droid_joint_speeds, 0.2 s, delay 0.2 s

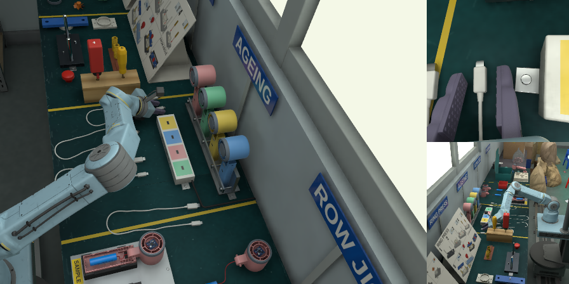R joints -7 64 66 90 77 -74 121, 638 424 15, 81 21 -55, 24 -97 -2, 32. Torso joints 344. Base. Camera 365 -483 1033, 31 56 -77, 94 -30 16

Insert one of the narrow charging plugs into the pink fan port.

[0.00, 0.00, 0.00, 0.00, 0.00, -0.01, 0.01, 0.99, 0.000, 0.000, 0.000, 0.00]
